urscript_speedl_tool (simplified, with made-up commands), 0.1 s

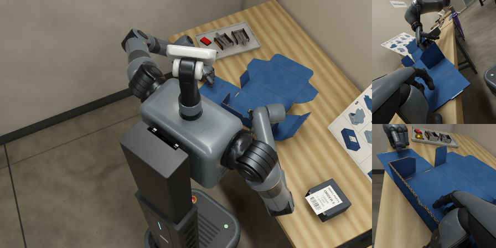R 233 1391 872, -35 92 -17, 22 26 94, 75, tips 16 -18 118, 29 104 124, 6 44 75, -13 40 67. L 35 1410 1139, 16 98 -14, -75 21 62, 30, tips 17 -14 108, 27 -78 109, 6 -44 75, -13 -40 67. Base. Camera 2219, -4 84 54, 100 5 0

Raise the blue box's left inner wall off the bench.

right: speedl(in_tool([0.000, 0.000, 0.000, 0.00, 0.00, 0.00]), a=5)
right: rq_move(97)
right: set_thumb([0.000, 0.000, 0.000])
right: set_index([0.000, 0.000, 0.000])
right: set_middle([0.000, 0.000, 0.000])
right: set_ring([0.000, 0.000, 0.000])
left: speedl(in_tool([0.000, 0.013, 0.019, 0.00, 0.00, 0.00]), a=5)
left: rq_move(174)
left: set_thumb([0.000, 0.000, 0.000])
left: set_index([0.000, 0.000, 0.000])
left: set_middle([0.000, 0.000, 0.000])
left: set_ring([0.000, 0.000, 0.000])
set_base([0.000, 0.000, 0.00])
